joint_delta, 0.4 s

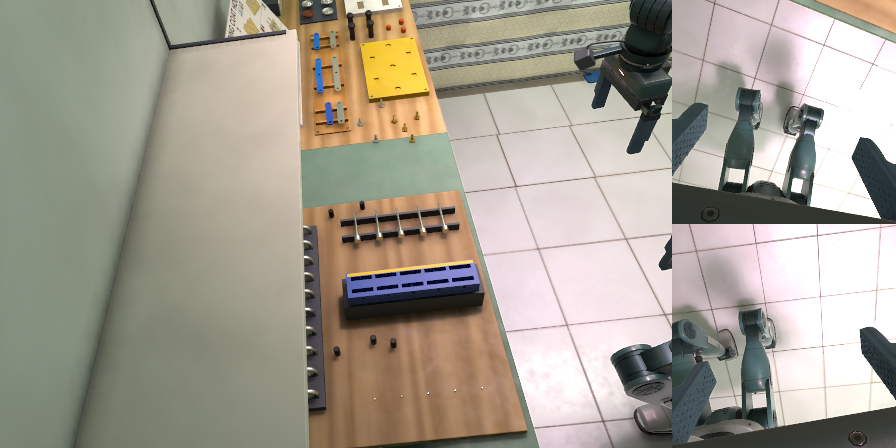R joints -7 130 34 99 -45 104 -151, 348 -329 327, 0 0 -100, 0 -100 0, 110. L joints 147 -3 -134 45 -22 107 -145, 464 45 395, 0 0 -100, 0 -100 0, 110. Torso joints 249. Base. Camera 870 299 969, -3 -64 -77, -98 17 -11

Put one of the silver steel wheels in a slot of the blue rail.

R499500500499500500499500 L498498500497500501499500 B553466490
